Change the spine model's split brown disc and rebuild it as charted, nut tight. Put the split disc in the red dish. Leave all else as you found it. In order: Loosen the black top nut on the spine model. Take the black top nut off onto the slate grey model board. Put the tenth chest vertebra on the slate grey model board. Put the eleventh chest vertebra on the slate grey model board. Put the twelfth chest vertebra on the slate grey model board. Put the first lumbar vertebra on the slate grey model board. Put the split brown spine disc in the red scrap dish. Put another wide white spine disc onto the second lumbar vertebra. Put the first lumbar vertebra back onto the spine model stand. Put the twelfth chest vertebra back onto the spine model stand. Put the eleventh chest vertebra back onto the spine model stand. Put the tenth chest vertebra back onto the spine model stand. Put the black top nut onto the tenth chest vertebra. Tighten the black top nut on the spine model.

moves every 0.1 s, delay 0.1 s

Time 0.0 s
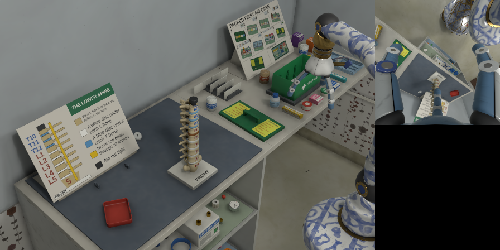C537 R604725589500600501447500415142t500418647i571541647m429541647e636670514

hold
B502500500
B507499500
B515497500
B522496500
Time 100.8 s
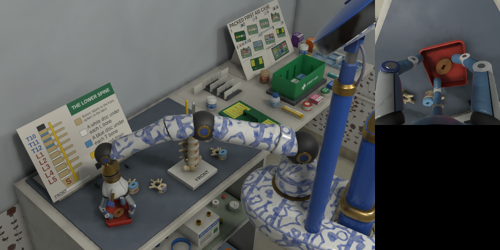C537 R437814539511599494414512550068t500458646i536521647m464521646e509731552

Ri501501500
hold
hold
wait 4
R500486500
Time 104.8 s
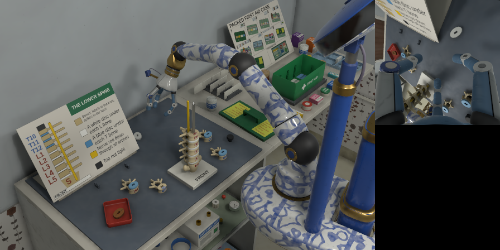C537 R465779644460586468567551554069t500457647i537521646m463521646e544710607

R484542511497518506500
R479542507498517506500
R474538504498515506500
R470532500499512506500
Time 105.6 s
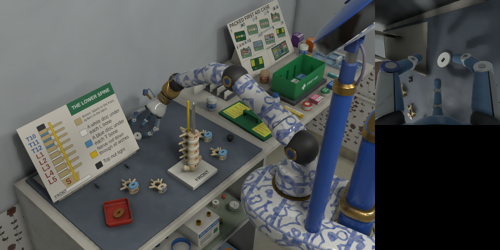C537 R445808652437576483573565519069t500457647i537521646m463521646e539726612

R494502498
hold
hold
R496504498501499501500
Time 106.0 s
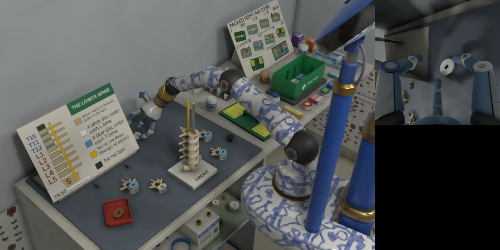C537 R441810651435575484573567516069t500457647i537521646m463521646e537729612

R494509496
R495510497500499500500
R498509498
R499508500
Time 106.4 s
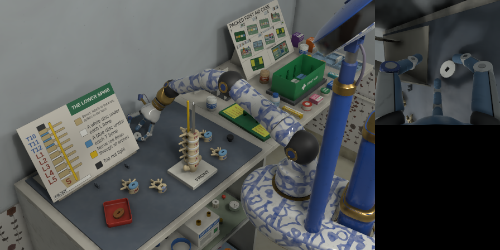C537 R440813650435574484572567518069t500457647i537521646m463521646e536731612

R500508500
hold
hold
Ri501503501m500502501
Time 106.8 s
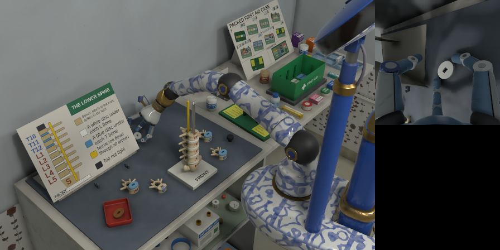C537 R440815651435574484572567518067t500457647i536519646m463519646e535733612

Rm500503501
Rt500503500i498501501m503501501
R499502499i497500500m504500500
Rt500506499i492497499m508497499
Rt500509498i488495498m513495498
Rt500509498i488495498m512495498
R500501500t500508499i489495498m511495498
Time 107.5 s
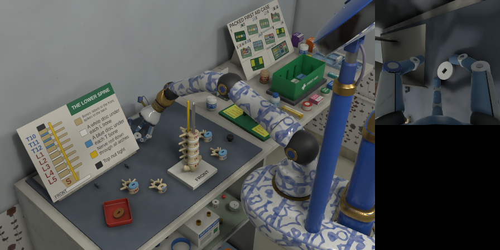C537 R439816650435574484572567518055t500464646i531516645m469517646e535733612

Rt500505499
hold
Rt500495502i499503501m502503501
Ri499504501m502504501
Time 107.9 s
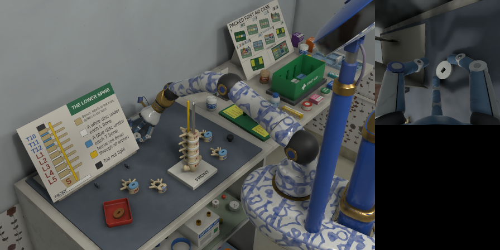C537 R439816650435574484572567518047t500472644i530513646m469514646e535733612

Ri498504501
R501500500t500502500m502503500
R504499501t500501499i496501499m504501499
R508498502500499499500t500505499i491498498m508497498
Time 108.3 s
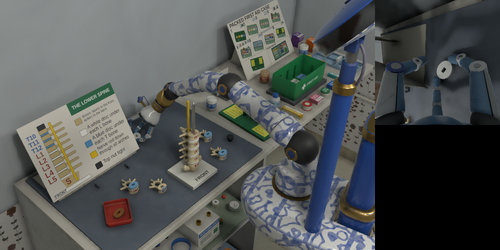C537 R439815650435574484572567518052t500467646i531515647m469516647e535733612

R514498502501497496500t500507498i487495496m513494496
R518499502503494492500t500507498i487494496m514494496
R521499502504492489500
R524500502504491486500
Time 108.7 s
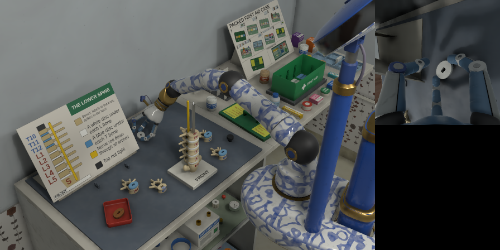C537 R444815651438577483574564521046t500473645i530514646m469514646e536730612

R527500502505490485500
R528500502506490485500
R527500502506490486500
R527501501506490486500
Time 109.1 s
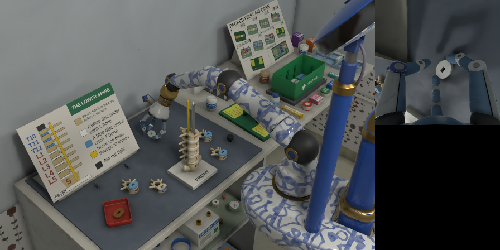C537 R456816652459589482581545537044t500476644i531512646m470513646e534728609

R528501501507489486500
R528501501508489486500
R528501501509490486500i487499497
R528502501509490486500
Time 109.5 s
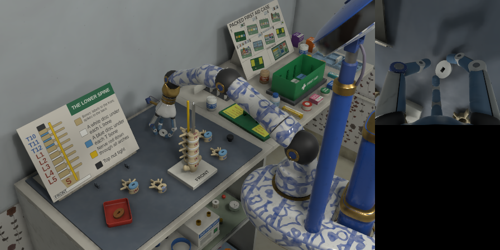C537 R468816653479597487581525553044t500476644i531511646m470513646e533724606

R526501501508491488500
R522502500507492490500
R515504500505494493500
R508506500503497496500
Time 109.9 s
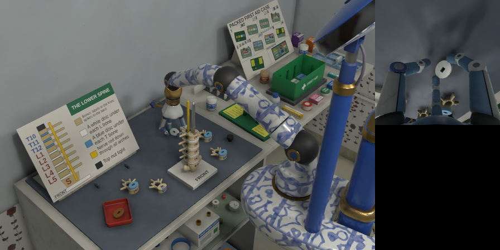C537 R479817654496600497576505565043t500476644i531511646m470513646e531719601

R504505500
hold
R500502499500500499500
Rm511499497
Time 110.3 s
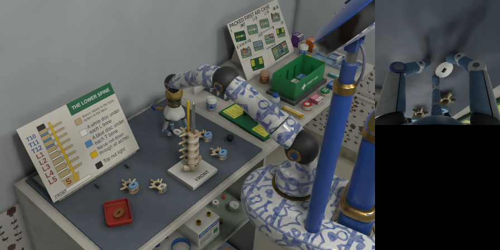C537 R482818654499600500574500567042t500476644i530511646m472511646e530719599

Ri489497497m510498497
R501500500t500496501i493500498m506500498
Rt500489502i501504500m498505500
R500499500t500484503i505510501m493508501
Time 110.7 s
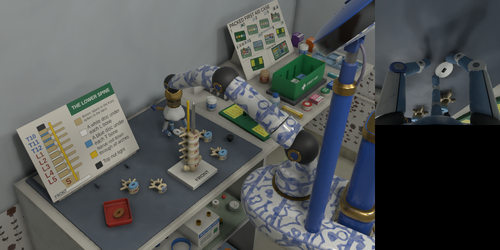C537 R482818654500600501574500567042t500475644i530510646m472511645e530719599

Ri507508501m493508501
Ri505508501m494506501
Ri502503500m498503500
hold
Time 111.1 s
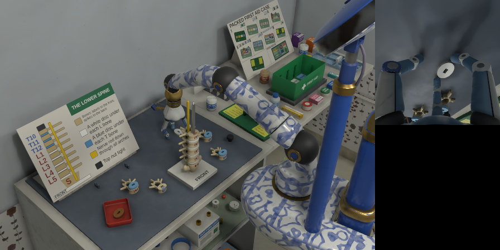C537 R482818654500600500574500567065t500460647i536519646m465520647e530719599

hold
R501500500t500506500i495498500m505497500
R502500501t500512499i490495500m509494500
R502500501500501500500i490494500m510494500
Rt500505500i498499500m501500500
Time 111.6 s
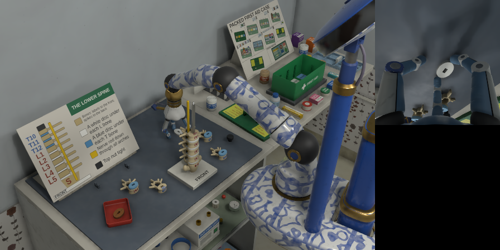C537 R482818654500600500574500567054t500468646i532518647m469517647e530719599

Ri497499499m503500499
Rt500502499i492497498m507497498
Rt500506497i488494496m512494496
Rt500506497i487494496m512494496
hold
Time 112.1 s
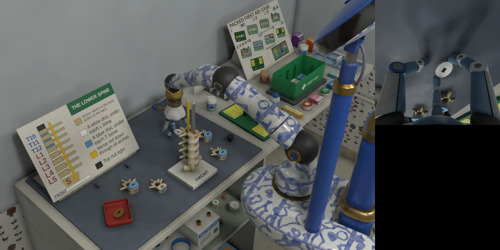C537 R482818654500600500575500566048t500473645i531516646m470515646e530718599

hold
R501486500t500501500
R501471500500499500500
R501457499499494501500
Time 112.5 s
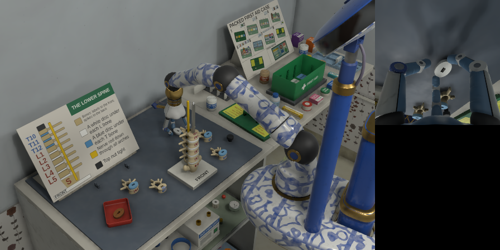C537 R482814654500600500575500566044t500477644i530513646m470513646e530717599

R501450500499489501500
R502446500499485500500
R502445498499483500500
R503446498498482501500
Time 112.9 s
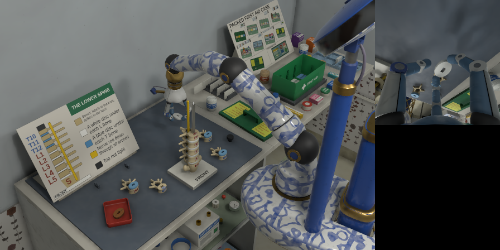C537 R483796654499600500565501576043t500477644i530513646m470513646e535708597

R503446499498481501500
R503448497498481500500
R504449495498481500500
R505453492498481500500
